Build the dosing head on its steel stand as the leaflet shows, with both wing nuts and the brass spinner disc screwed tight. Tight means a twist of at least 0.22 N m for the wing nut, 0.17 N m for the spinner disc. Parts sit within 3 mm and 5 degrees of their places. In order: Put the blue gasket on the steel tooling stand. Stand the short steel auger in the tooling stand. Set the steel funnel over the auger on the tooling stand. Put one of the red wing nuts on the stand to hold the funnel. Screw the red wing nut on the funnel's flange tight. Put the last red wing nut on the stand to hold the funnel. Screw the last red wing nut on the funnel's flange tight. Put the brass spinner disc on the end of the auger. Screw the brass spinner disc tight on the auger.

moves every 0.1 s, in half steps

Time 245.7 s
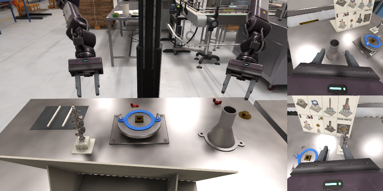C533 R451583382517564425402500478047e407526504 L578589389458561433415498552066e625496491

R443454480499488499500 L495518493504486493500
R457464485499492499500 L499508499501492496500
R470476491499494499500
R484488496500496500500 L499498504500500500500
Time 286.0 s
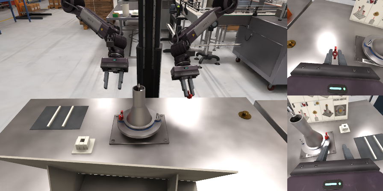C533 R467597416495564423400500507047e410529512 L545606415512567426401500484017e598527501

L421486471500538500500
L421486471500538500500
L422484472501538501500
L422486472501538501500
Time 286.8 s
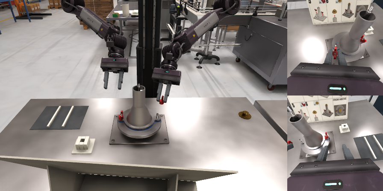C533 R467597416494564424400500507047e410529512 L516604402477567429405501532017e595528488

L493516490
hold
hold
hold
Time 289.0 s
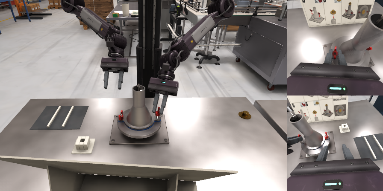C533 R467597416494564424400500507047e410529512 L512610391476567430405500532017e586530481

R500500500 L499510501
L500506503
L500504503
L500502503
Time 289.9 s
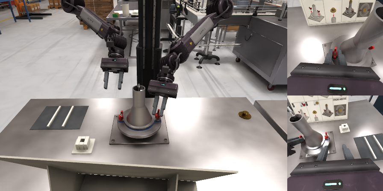C533 R467597416494564424400500507047e410529512 L512611391476567430405500532017e585531480

hold
hold
hold
hold
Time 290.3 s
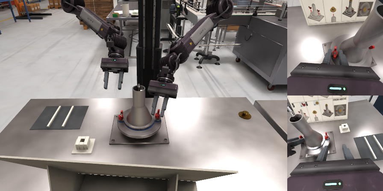C533 R467597416494564424400500507047e410529512 L512612391476567430405500532024e584531480

hold
L501496501
L501488501
L501482501
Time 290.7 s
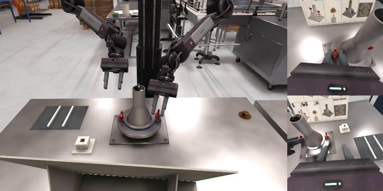C533 R467597416494564424400500507047e410529512 L512610391476567430405500532024e585531481

L501480499
L501482499
L500488500
hold
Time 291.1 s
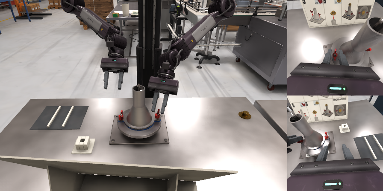C533 R467597416494564424400500507047e410529512 L512608390476567430405500532024e587530480

hold
L501498501499500501523
hold
hold
hold
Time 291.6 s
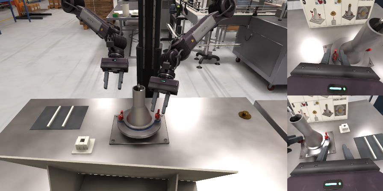C533 R467597416494564424400500507047e410529512 L512607390476567430405500532038e587530481

L500500503
hold
L502500504500502500500
L509502511500512500500e514496505
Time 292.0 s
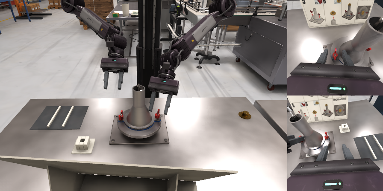C533 R467597416494564424400500507047e410529512 L512608391474567430406500534047e587530481

L516504518500518500500
L532502518500514500500
L544500511
L545502492
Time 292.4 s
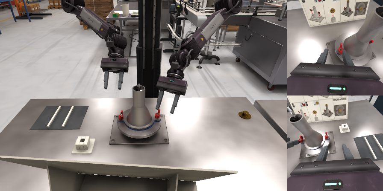C533 R467597416494564424400500507047e410529512 L520609393469567433409500542048e595527483

L537502472
L521500454
L499502450
L477500457
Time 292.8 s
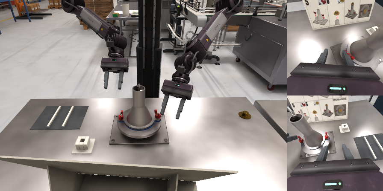C533 R467597416494564423400500507047e410529512 L522609384469567433409499542047e594526479

L463498466
L449496494
L450496525
L468494547
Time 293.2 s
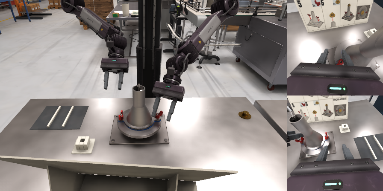C533 R467597416494564424400500507047e410529512 L513609384469567433409500542047e588528476

L488496554
L515502552
L531504543
L545506522
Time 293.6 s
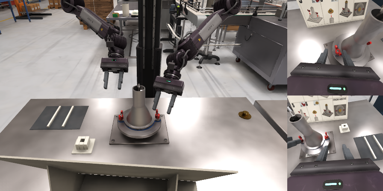C533 R467597416494564424400500507047e410529512 L517609393469567433409500542048e593527481

L549504497
L539502473
L525500455
L504500449e476506478
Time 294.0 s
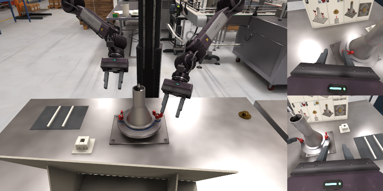C533 R467597416494564424400500507047e410529512 L523609387468567433409499542048e595525479

L483500454
L463500469
L449496488
L453494519
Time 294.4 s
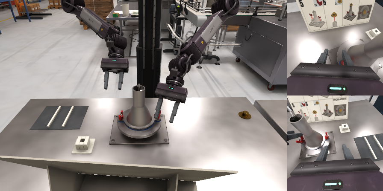C533 R467597416494564424400500507047e410529512 L515609382469567433409500542046e588528475

L468494544
L487496556
L509500555
L529504543
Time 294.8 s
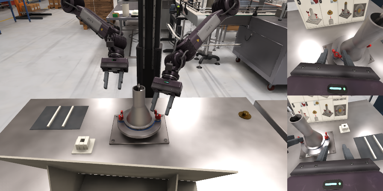C533 R467597416494564423400500507047e410529512 L514609392469567433409500542047e590528480

L545506525
L549504497
L543504474
L524500457
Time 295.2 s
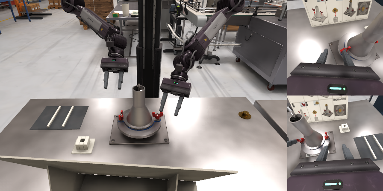C533 R467597416494564423400500507047e410529512 L523610390468567433409499542048e596525481

L505500450
L483498454
L466498463
L449496488
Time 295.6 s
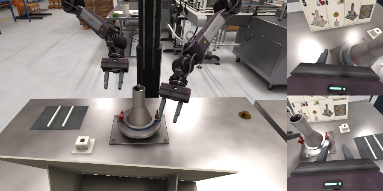C533 R467597416494564424400500507047e410529512 L518610381469567433409500542047e590527475

L448496515
L465494541e488512519
L484496556
L509502555
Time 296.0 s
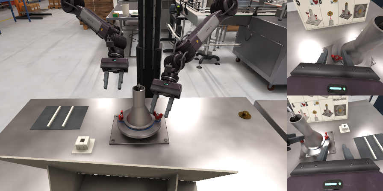C533 R467597416494564423400500507047e410529512 L513609389469567432409500541047e588528478

L526504546
L542506528
L551502501
L543502477
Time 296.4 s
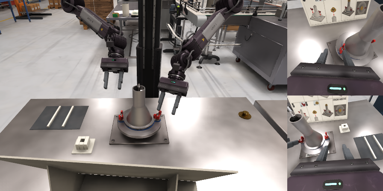C533 R467597416494564424400500507047e410529512 L521610393469567433409500542048e595526482

L529502459
L508500450
L487500452
L465500465
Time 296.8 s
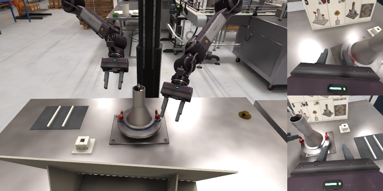C533 R467597416494564424400500507047e410529512 L521610383469567433409500542047e592526477

L450496484
L454494515
L466492540
L481496553
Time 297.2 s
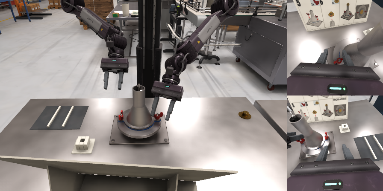C533 R467597416494564424400500507047e410529512 L513609386469567432409500541046e588528476

L498500550
L510504542
L518506533501504499500
L523504513501516499500
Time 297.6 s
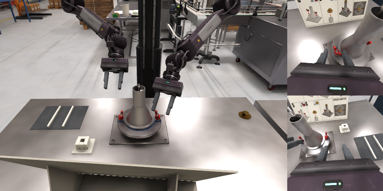C533 R467597416494564424400500507047e410529512 L515610393467567433410500544048e592527480

L524502492500530500500
L528502482500536500500
L532502477500534497500
L530500476497526497500
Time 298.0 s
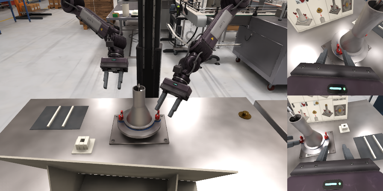C533 R467597416494564423400500507047e410529512 L518610392450567445425498567050e598522475

L527500476497516497500
L525500479497506497500
L522500482497498497507
hold
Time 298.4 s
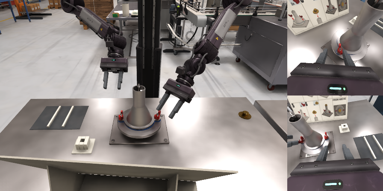C533 R467597416495564423400500507047e410529512 L518610391445567449430497572051e598520472

hold
hold
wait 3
L515484492
L512468505e520492516
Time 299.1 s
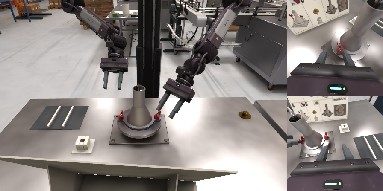C533 R467597416495564424400500507047e410529512 L518609391446567449430498571050e599520473

L528448520497494497500
L540448545500492500500
L563468541497480500500
L576494535497470500500
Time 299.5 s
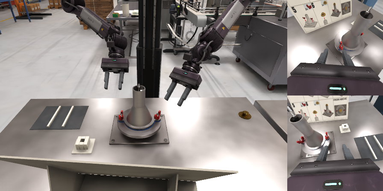C533 R468597416494564424400500507047e410529512 L528600397452567443423500564048e610514480

L579508526500464500500
L577514519500464500500
L579518518497464500500
L579518521497464500500
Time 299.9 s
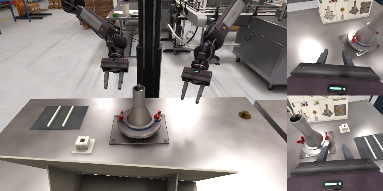C533 R467597416494564424400500507047e410529512 L546603402469567432409500541048e615511489

L577516522499464499500
L580516522499462499500
L579516524499462499500
L576516524500464500500
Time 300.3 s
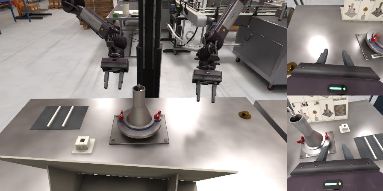C533 R467597416494564424400500507047e410529512 L564607407490566426401501514048e616511495

L577516522499464501500
L579516524497464500500
L577516525499464499500
L577516525499464499500
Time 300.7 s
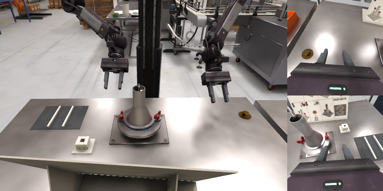C533 R467597416494564424400500507047e410529512 L582611412510566425401500486048e616511499

L577516525499464499500
L577514525499464499500
L572514525500466500500
L563512523500470500500
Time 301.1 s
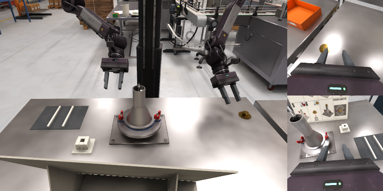C533 R467597416494564424400500507047e410529512 L599615417530565430408500460048e614513503

L549508518499476499500
L530506511499484499500
L513502507501492499500
hold
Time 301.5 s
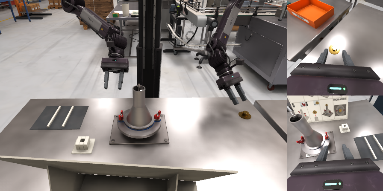C533 R467597416494564424400500507047e410529512 L607616420539565435414500448048e613514504

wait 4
L497498503
hold
hold
hold
L505512491499500501490
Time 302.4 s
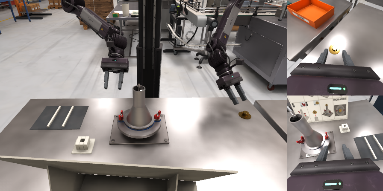C533 R467597416494564424400500507047e410529512 L607617420539565435414500448048e613514504

L513526480
L519532471
L517532470499500499500
L515524475
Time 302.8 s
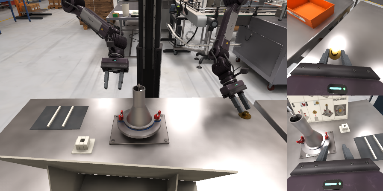C533 R467597416494564424400500507047e410529512 L611624413539564434414500448038e608519501

L509514484
L504506496
hold
L500498503
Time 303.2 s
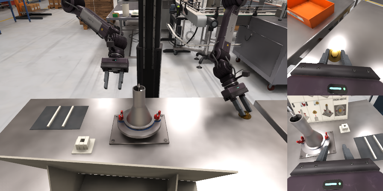C533 R467597416494564424400500507047e410529512 L612626412539564434414500448038e606520499

hold
hold
hold
L499498501500500500463
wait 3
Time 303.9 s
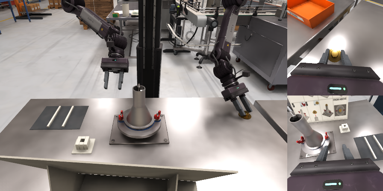C533 R467597416494564424400500507047e410529512 L612626411539565435414500448033e606520499

hold
hold
hold
hold
L497490503
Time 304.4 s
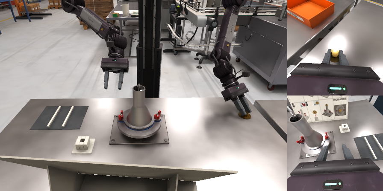C533 R467597416494564424400500507047e410529512 L612626411539565435414500448025e606520499

L499474501
L501458501
L499446501
L497448503
